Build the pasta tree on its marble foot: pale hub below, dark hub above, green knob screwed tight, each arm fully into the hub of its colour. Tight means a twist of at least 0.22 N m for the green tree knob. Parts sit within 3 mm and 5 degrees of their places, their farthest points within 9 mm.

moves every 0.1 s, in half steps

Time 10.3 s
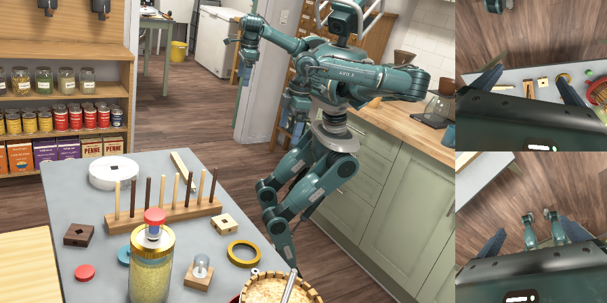C527 R530604606500600500485500599110e537560681 L562610507499600500515500401110e638557501

hold
B502501501
B508505502
B516511504
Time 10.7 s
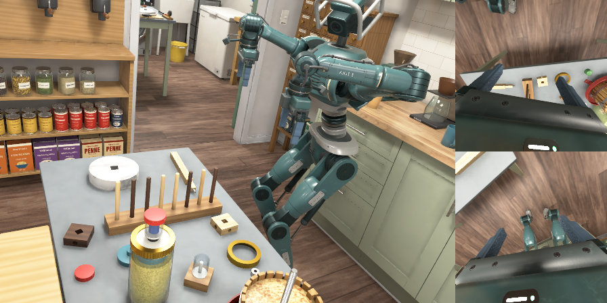C527 R529604605500600500485500599110e535560680 L561609505499600500516500401110e637557500

B524517506
B532522509
B538526511
B542529512
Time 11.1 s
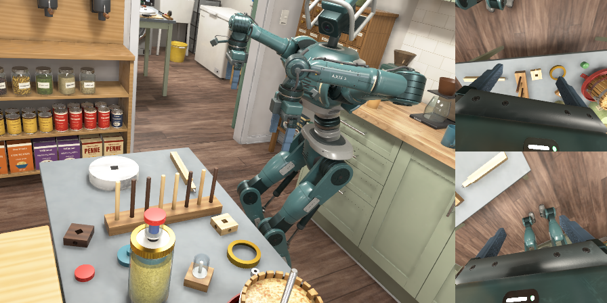C527 R516604589500600500482500598110e522560666 L552609491499600500519500402110e628557489

B546532512
B549534513
B552536514
B552536515
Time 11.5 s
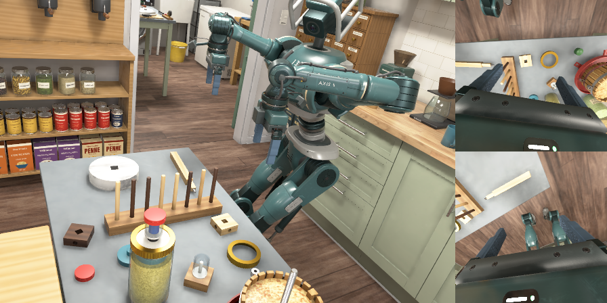C527 R499604566500600500478500597110e502560644 L538610468499600500523500403110e615557471

B552536515
B550535514
B546532512
B543529511
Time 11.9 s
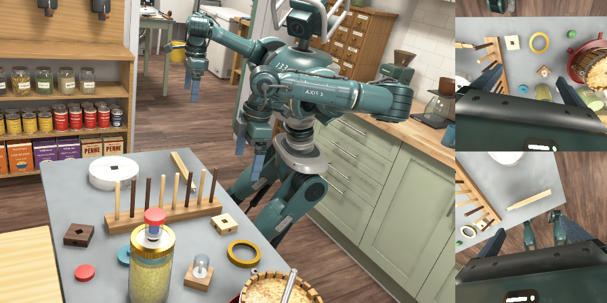C527 R482604542500600500474500596110e482560619 L526610446499600500527500404110e602557451

B538526510
B531521509
B524517507
B517512505
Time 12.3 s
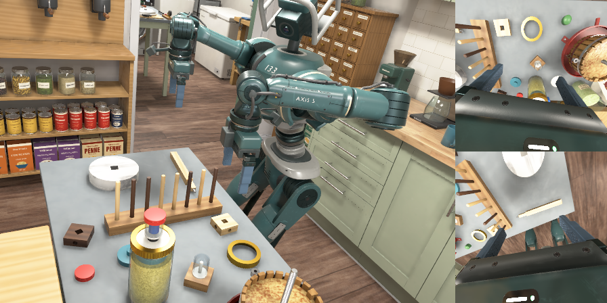C527 R473604527500600500471500596110e469560603 L519610433499600500529500404110e595557439

B509506503
hold
hold
hold
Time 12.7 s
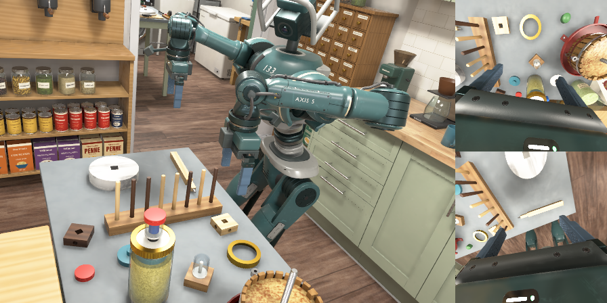C527 R472604526500600500471500596110e468560600 L518610432499600500529500404110e594557437

hold
hold
hold
hold
R496496521500500506500 L496502504493510504500
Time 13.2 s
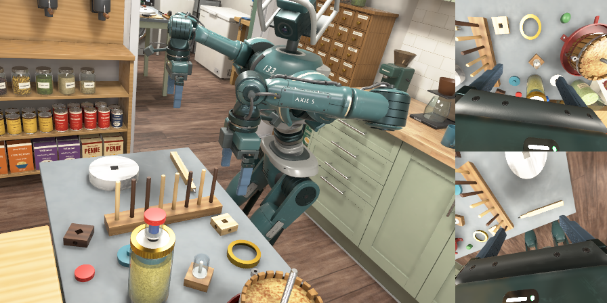C527 R472604526500600500471500596110e468560600 L518610432499600500529500404110e594557437

R490492544501498510500 L491506508489520508500
R481488569497496511500 L486506514484524513500
R477484582491496508500 L480508514483526514500
R493474586489496503500 L477508514483528514500
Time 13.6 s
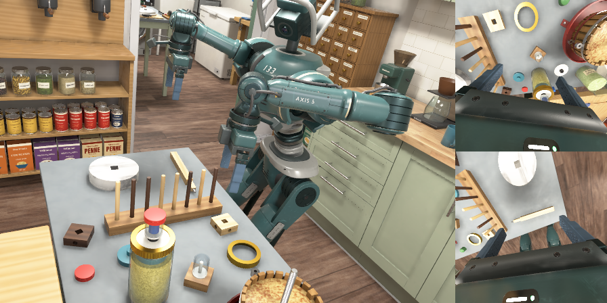C527 R469601539492600497469501595110e466559615 L515611434490599489513491401110e596559437

R517464582487496499500 L473508513483528517500
R542452568490496496500 L469508514483528520500
R561442552496500493500e518474547 L466506514483528520500
R565436537506504492500e520458517 L465506513486526520500
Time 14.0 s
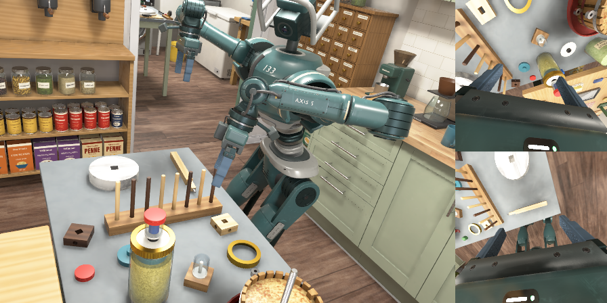C527 R477591555495599489467509594110e469557633 L508613437473594480493478403110e598562436

R559434528514504492500e524444496 L465506515486526520460
R545446526516504493500e528440497 L463506517486526520460
R530462524513504496500e527450504 L462502518486526523460
R516480516508502497500e517472503 L462502521486526523460
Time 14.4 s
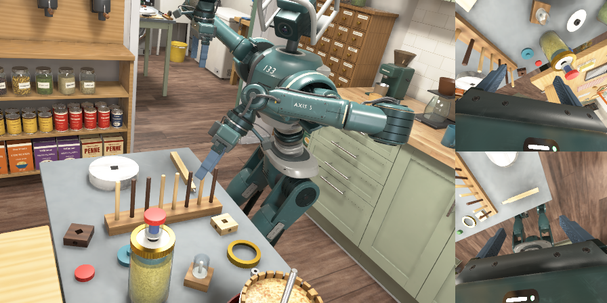C527 R487579561499600499471501596110e474545633 L500614441454586478479465409092e598564436

L462500521486526523460
L463500523489528523500
L465500524489528523500
L466498525489526523500
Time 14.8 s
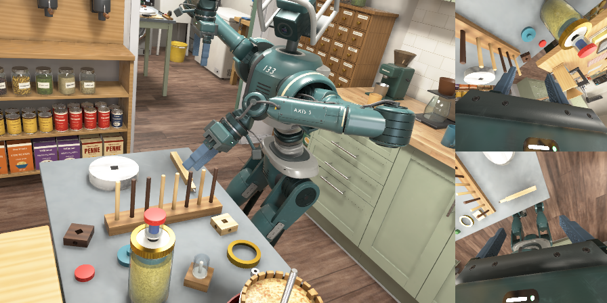C527 R487579561500600500471500596110e475544633 L492614446436574481468451419056e599566436

L467498530489526523500
L469498531489526523500
L473496532489526523500
L474496534489528523500
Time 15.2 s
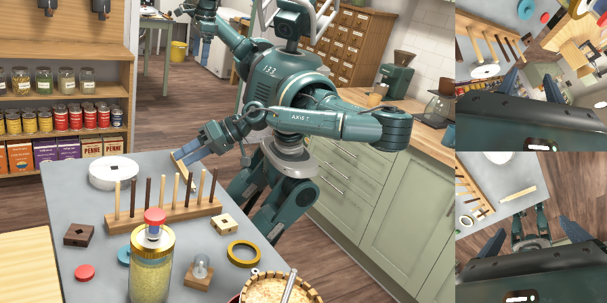C527 R487579561500600500471500596110e475544633 L485613453421560489462438431052e599568435

L476496535490528521500
L479496535490528521500
L482496538490528521500
L484498541489528520500
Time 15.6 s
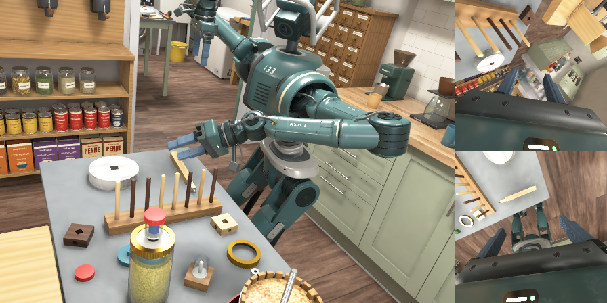C527 R487579561500600500471500596110e475544633 L480612461411546503460426445052e598571434

L486498542487528521500
L487498544487530521500
L489498542487530518500
L491498542487528518500
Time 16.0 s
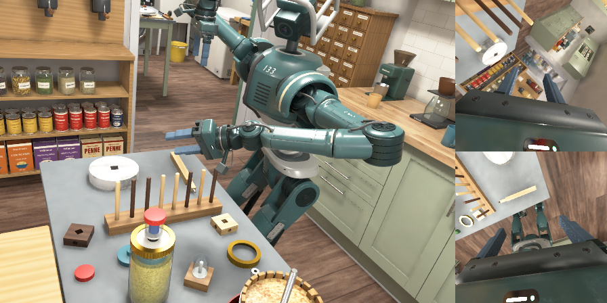C527 R487579561500600500471500596110e475544633 L477612470408533520462416462052e596576433

L493500544487528518500
L496502547487530518500
L497504548486530517500
L498504547484528516500
